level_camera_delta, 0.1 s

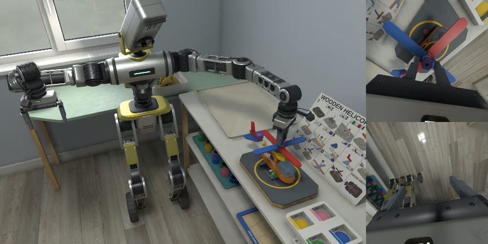R -536 578 869, 0 100 0, -96 0 -27, 110. L 369 715 893, 0 100 0, -65 0 -76, 38. Base. Camera 917, -2 57 82, 100 4 0

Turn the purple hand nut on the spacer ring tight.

R500500500 L500500500500445500500 B500500500
